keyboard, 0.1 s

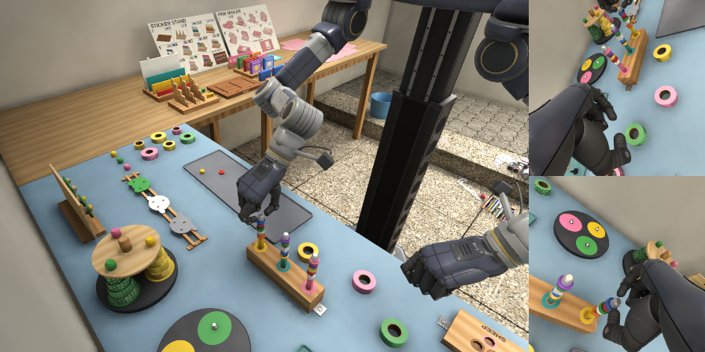R -7 502 486, -2 100 -1, -78 -2 -62, 10, tips 18 29 106, 18 65 108, 7 43 74, -10 40 66, -22 40 58. L 298 502 320, -2 100 0, 99 2 -11, 11, tips 18 -29 106, 17 -65 108, 7 -44 74, -10 -40 66, -22 -39 60. Base. Camera 1444, 0 62 79, 100 0 0

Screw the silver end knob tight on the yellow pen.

R> s1 q10 x1
